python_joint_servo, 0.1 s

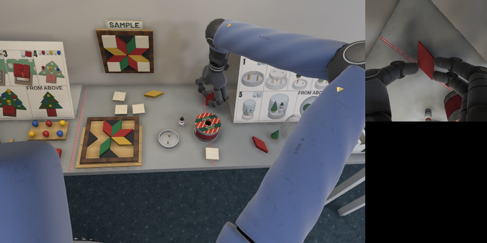R joints 118 25 -126 93 -65 23 -80, 844 -156 28, 0 0 -100, -57 -82 0, 27, tips 0 -26 159, 15 24 160, -15 23 160. Torso joints 504. Base. Camera 78 -155 859, 59 8 -80, 23 -97 7
arm.servo_j([2.053, 0.430, -2.206, 1.615, -1.134, 0.407, -1.393])
arm.gripper.move(0.027)
arm.move_thumb(0.000, -0.026, 0.159)
arm.move_index(0.015, 0.024, 0.160)
arm.move_middle(-0.015, 0.023, 0.160)
torso.move(0.504)
base.move(0.000, 0.000, 0.000)

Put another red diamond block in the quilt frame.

arm.servo_j([2.086, 0.423, -2.190, 1.644, -1.149, 0.428, -1.347])
arm.gripper.move(0.012)
arm.move_thumb(0.000, -0.020, 0.156)
arm.move_index(0.015, 0.019, 0.158)
arm.move_middle(-0.015, 0.019, 0.158)
